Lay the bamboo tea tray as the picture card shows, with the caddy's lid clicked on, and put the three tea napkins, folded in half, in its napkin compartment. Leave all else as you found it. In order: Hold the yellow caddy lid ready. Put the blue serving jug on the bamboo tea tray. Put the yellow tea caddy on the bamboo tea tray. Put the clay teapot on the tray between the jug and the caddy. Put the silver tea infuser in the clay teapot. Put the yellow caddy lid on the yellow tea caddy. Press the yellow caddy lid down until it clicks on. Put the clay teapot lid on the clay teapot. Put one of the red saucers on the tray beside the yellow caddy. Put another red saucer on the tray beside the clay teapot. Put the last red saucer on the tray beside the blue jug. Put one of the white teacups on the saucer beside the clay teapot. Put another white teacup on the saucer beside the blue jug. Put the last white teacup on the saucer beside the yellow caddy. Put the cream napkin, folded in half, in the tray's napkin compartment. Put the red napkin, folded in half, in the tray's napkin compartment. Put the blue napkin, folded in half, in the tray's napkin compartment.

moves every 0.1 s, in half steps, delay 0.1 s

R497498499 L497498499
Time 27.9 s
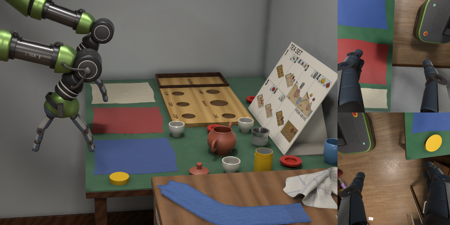C522 R434663590500600500600500509126t500425646i512574647m488574647e371576583 L433664688500600500400500491126t500575645i512426647m488426647e373569688

R498496497500498500500 L499498498500504500500
R500494493499492498500t500501500i500499500m500499500 L500498496500508500500t500499500i500501500m500501500
R504492483498484497500t500503501i500498501m500498501 L501498490500518500500t500497501i500502501m500502501
R508488476497474492500t500508503i500494502m500494502 L504498483500528500500t500492503i500506502m500506502
R510482467496466491500t500503501i500497501m500497501 L506498477500538500500t500496501i500503501m500503501
R511478462496460491500t500510503i500492502m500492502 L509496473500544500500t500490503i500508502m500508502
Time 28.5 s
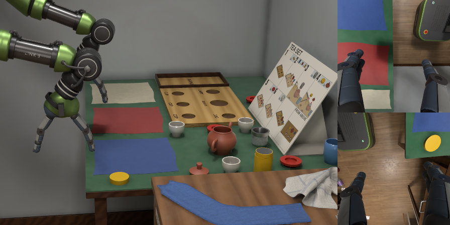C522 R435663588501600499599499516126t500428647i512571648m488571648e370577582 L433664687500600500400500499126t500572647i512428647m488428647e374569687

R511476457496456491500t500500499i500500499m500500499 L509498473500548500500t500499500i500501500m500501500
R511476457496456491500t500511502i500492502m500492502 L510498472500548500500t500489502i500508502m500508502
R511476457495456489500t500495498i500503499m500503499 L510498472500548500500t500505498i500497499m500497499
R512478459493456490500t500506501i500495501m500495501 L508498471500548500500t500494501i500505501m500505501
R512478459493456490500t500494497i500503498m500503498 L509496473502550499500t500506497i500497498m500497498
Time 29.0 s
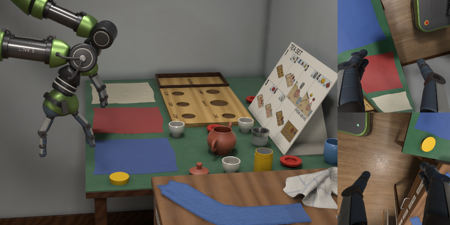C522 R438658580509600499590493544111t500437649i512565649m488565649e365579581 L436664682499600500405500530111t500563649i512435649m488435649e377566683

R512478459493456490500t500503500i500498500m500498500 L509496473502550499500t500497500i500502500m500502500
R511478457495456489500t500512501i500492501m500492501 L509496473500548500500t500489501i500508501m500508501
R511476457495456489500t500500499i500501500m500501500 L509498473500548500500t500500499i500499499m500499499
R511478457495456489500t500506500i500495500m500495500 L508498471500548500500t500494500i500504500m500504500
R513476458495456489500t500492497i500503497m500503497 L509498473499548498500t500507497i500497497m500497497
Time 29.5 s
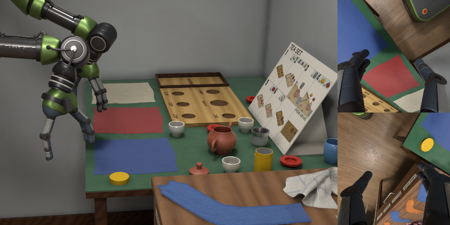C522 R440654572516599500572489569102t500442648i512561649m488561649e359581579 L438664676499600500420499560102t500558648i512439649m488439649e379564678

R513478458495456489500t500501499i500501499m500501499 L509498473499548498500t500500499i500500499m500500499
R513476458495456489500t500511501i500494501m500494501 L509498473499548498500t500491501i500507501m500507501
R512478459495456489500t500500499i500500499m500500499 L509498473500548500500t500500499i500500499m500500499
R511478457493456490500t500495499i500503499m500503499 L509498473502550499500t500504499i500498499m500498499
R512476456494456487500t500492498i500503498m500503498 L509498473502550499500t500507498i500497498m500497498
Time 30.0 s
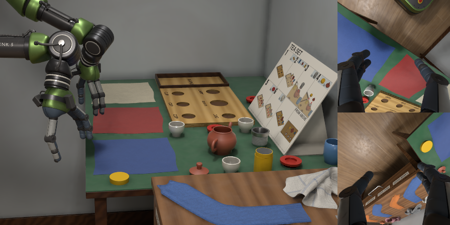C522 R444650564522597503547487587096t500445647i512559648m488559648e353583578 L441664670500600500444500583098t500556647i512441648m488441648e378564673

R512476456495456489500t500498499i500502499m500502499 L509498473500550500500t500502499i500499499m500499499
R513476458495456489500t500503500i500499500m500499500 L509498473500548500500t500498500i500502500m500502500
R512478459495456489500t500511501i500493501m500493501 L509498473500548500500t500491501i500506501m500506501
R512478459495456489500t500503501i500497501m500497501 L509498473499548498500t500497501i500503501m500503501
R512476459494458487500t500509501i500492501m500492501 L509498473499548498500t500494501i500506501m500506501
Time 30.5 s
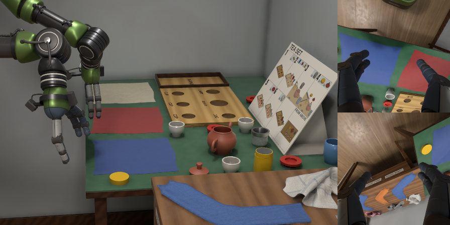C522 R447646555528596508517487598101t500442646i512561647m488561647e348584576 L443664665499600500475500597102t500559646i512440647m488440647e376565670

R513476458494458487500t500496499i500500499m500500499 L509498473499548498500t500503499i500500499m500500499
R512476459495456489500t500497499i500502499m500502499 L510498475500548500500i500499499m500499499
R512478456495456489500i500501499m500501499 L510498475500548500500t500501500i500500499m500500499
R513478458495456489500t500499500i500500499m500500499 L510498472500548500500t500501500
R513478458495456489500t500502500i500498500m500498500 L510498472499548498500t500498500i500503500m500503500
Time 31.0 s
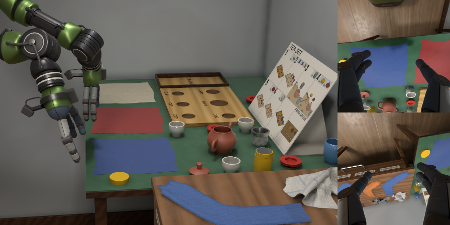C522 R450641547531594514486490598098t500442646i512558647m488558647e345585574 L445664659499600500508500600099t500559646i512443646m488443646e372567668

R513476458495456489500t500510501i500493501m500493501 L509498473499548498500t500492500i500507501m500507501
R513476458495456489500t500503500i500496500m500496500 L510498475499548498500t500500499i500502501m500502501
R513476458495456489500t500509500i500491500m500491500 L510498475499550498500t500493500i500507500m500507500
R512476459495458489500t500497499i500501500m500501500 L510498475499548498500t500501500i500499500m500499500
R512478459495458489500t500497499i500502500m500502500 L510498475501546497500
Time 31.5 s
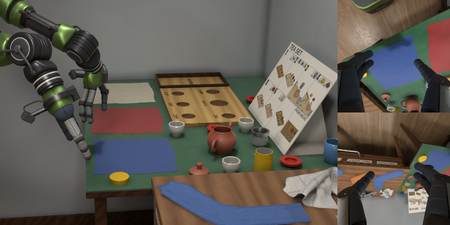C522 R453637538532592522456494590085t500449646i512551647m488551647e345585572 L448664653499600500540500591089t500554646i512448647m488448647e369569667

R510480465496464491500 L508498478502540499500t500502500
R509484473497472492500 L504500483500530500500
R504488483498482494500 L502498492500520500500
R500494493498492497500
L498498501
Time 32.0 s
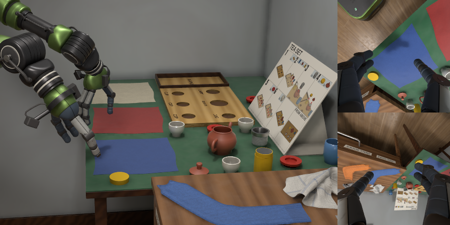C522 R455634532532591527437499577090t500446645i512553647m488553647e348584568 L450664649500600500563500578090t500554646i512447647m488447647e367570666

R498496501
hold
hold
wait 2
R495496503 L497496502
L495496503
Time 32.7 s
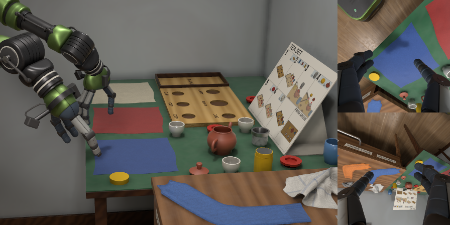C522 R456634531532591527436500577090t500446645i512553647m488553647e348584568 L450664649500600501564500577090t500554646i512447647m488447647e367570666

hold
hold
hold
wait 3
Re503506498 Le498508501
R497496502
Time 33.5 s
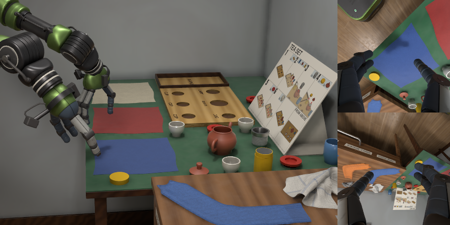C522 R455634531532591527436500577090t500446645i512553647m488553647e348584568 L450663649500600500564500577090t500554646i512447647m488447647e366571667

Re503516498 Le493522504
Re503518498 L498496501e492526505
Re505524497 Le489532505
Re505526497 Le489534505
Re505528497 Le489538505
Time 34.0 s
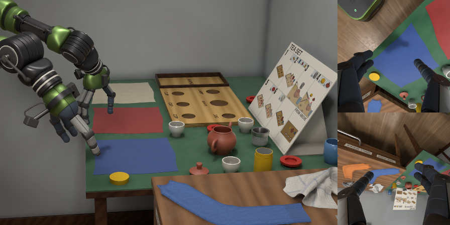C522 R455634531532591527436500577090t500446645i512553647m488553647e348587568 L450663649500600500564500577090t500554646i512447647m488447647e365575667

Re507532496 Le490540507
Re508534497 Le489544505
Re509538496 L497498502e490548507
Re509540496 Le490550507
Re511544495 Le492554505
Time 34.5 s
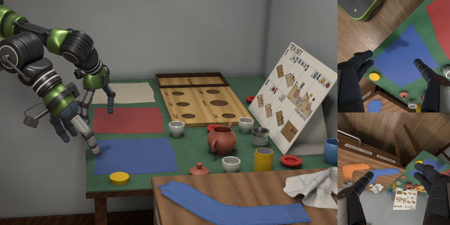C522 R455634531532591527436500577090t500446645i512553647m488553647e348594568 L450663649500600500564500577090t500554646i512447647m488447647e362584669

Re513546494 Le492554505
Re515548493 Le493558504
Re515550493 Le495558503
Re516552492 Le497558502
Re518552491 Le498558501
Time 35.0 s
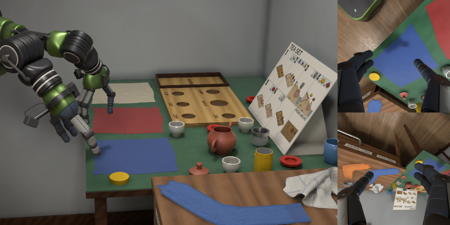C522 R455633531532591527436500577090t500446645i512553647m488553647e350603567 L450663649500600500564500577090t500554646i512447647m488447647e359595670

Re520552490 Le498558501
Re520552490 Le500558500
Re521550489 Le503558501
Re523550488 Le504556500
Re524550489 Le504556500
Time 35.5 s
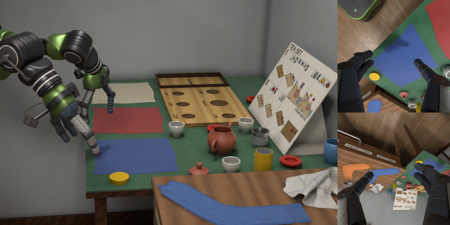C522 R455633531532591527436500577090t500446645i512553647m488553647e353614566 L449663649500600500564500577090t500554646i512447647m488447647e359607670

Re526548488 Le506554498
Re526548488 Le508552497
Re527546487 Le508552497
Re527546487 Le509552496
Re529546486 Le511552495
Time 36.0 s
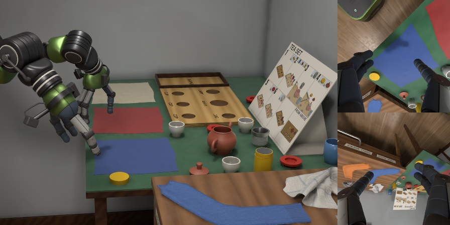C522 R455633531532591527436500577090t500446645i512553647m488553647e357624564 L449663649500600500564500577090t500554646i512447647m488447647e359618670

Re529546486 Le511552495
Re531544485 Le514550496
Re531542485 Le514550496
Re532542484 Le516548495
Re532540484 Le516548495
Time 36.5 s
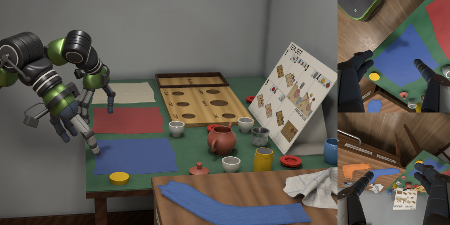C522 R455633531533591527436500577090t500446645i512553647m488553647e362633561 L450663649500600500564500577090t500554646i512447647m488447647e361628669

Re532540484 Le517546494
Re532538484 Le517546494
Re534536483 Le517546494
Re532534484 Le517542494
Re531530485 L498500501e517538494
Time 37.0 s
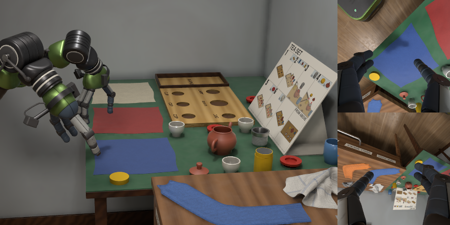C522 R455633531532591527436500577090t500446645i512553647m488553647e368641558 L450663649500600500564500577090t500554646i512447647m488447647e364638668

Re527526487 Le516532495
Re524522489 Le514528496
Re520518490 Le512524497
Re516516492 Le511520495
hold
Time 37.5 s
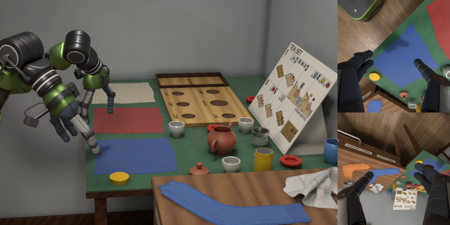C522 R455633531532591527436500577090t500446645i512553647m488553647e373646556 L450663649500600500564500577090t500554646i512447647m488447647e367645666

Re513510494 Le508514497
R498500501
Re509508496 L497502502e506512498
hold
hold
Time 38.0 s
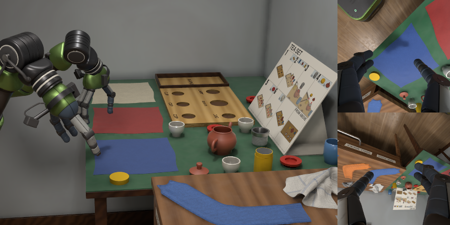C522 R455633531532591527436500577090t500446645i512553647m488553647e375649554 L449663649500600500564500577090t500554646i512447647m488447647e368647666

hold
hold
L503498491500502500500
L510500475500506500500t500494500i500504500m500504500
L523502447499512498500t500498500i500502500m500502500
L534504423499518498500t500489500i500509500m500509500
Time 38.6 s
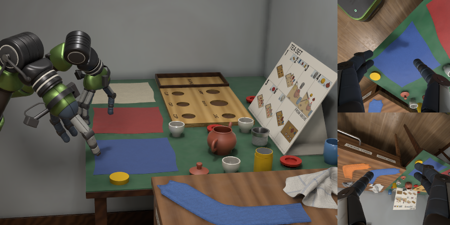C522 R455633531532591527436500577090t500446645i512553647m488553647e376649554 L450663647500600501565500576086t500552646i512449647m488449647e369647665

L540506407499522498500t500497500i500502500m500502500
L542510399500524500500t500501500i500499500m500499500
L541514397498524501500i500498500m500498500
L540518400498522501500t500501500i500500499m500500499
R498498504 L538524404499522498500
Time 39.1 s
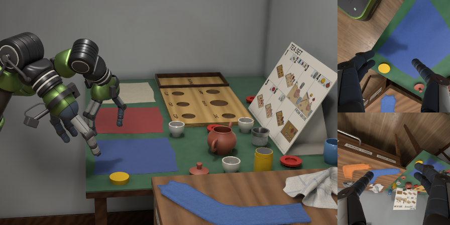C522 R455634531532591527436500577090t500446645i512553647m488553647e376649554 L459666628499600501576500565082t500550646i512451647m488451647e374640657

L536534408499522498500t500498500i500502500m500502500
L533548412499522498500t500494499i500505500m500505500
L531556418499520498500t500498499i500502500m500502500
L523554435499516498500t500495500i500505500m500505500
L516542454498512497500t500502500i500499500m500499500
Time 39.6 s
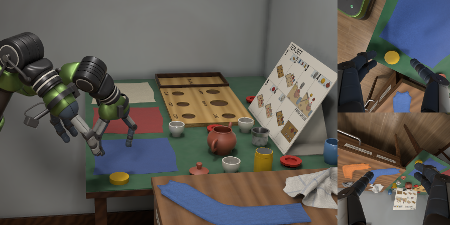C522 R455634532532591527436500577090t500446645i512553647m488553647e376649554 L466674610499600501584500554074t500546645i512455646m488455646e379631648

L508526476
hold
hold
hold
hold
L498506501498500501500t500499500
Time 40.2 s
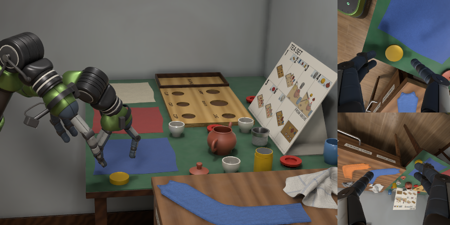C522 R455634532532591527436500577090t500446645i512553647m488553647e376649554 L468678606500600500586499550076t500547645i512454646m488454646e381627645

L500516500i500501500m500501500
L502532496t500495500i500504500m500504500
L504544495t500499500i500501500m500501500
L504552495t500494500i500505500m500505500
L502552496t500500501i500501500m500501500
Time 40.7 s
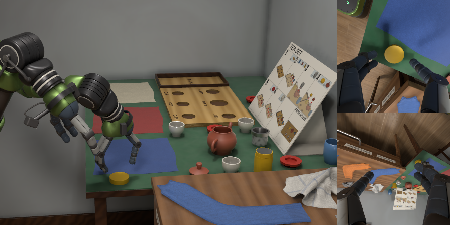C522 R455634532532591527436500577090t500446645i512553647m488553647e376649554 L469684605500600500587500550071t500544645i512456646m488456646e382626645

L499548498t500501500
L500538500t500502500i500499500m500499500
L498528501
L498518501
hold
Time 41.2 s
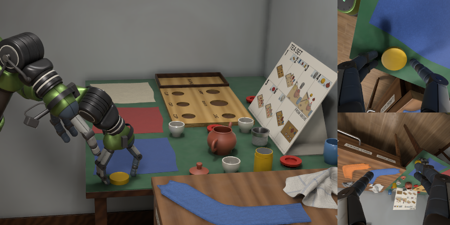C522 R455634532532591527436500577090t500446645i512553647m488553647e376649554 L469692604500600500586500550070t500544646i512457646m488457646e383623644

hold
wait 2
L497506502t500497500i500503500m500503500
L497508502t500491499i500508500m500507500
Lt500484498i500512499m500512499
R498498501 Lt500483498i500514499m500514499
